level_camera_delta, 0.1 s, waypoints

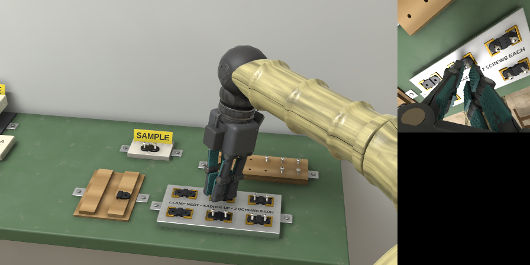R 43 685 886, -15 98 -10, 53 -1 -85, 12. Camera 1533, 0 54 84, 100 0 0

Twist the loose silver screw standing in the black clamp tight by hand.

R505500494500447500500
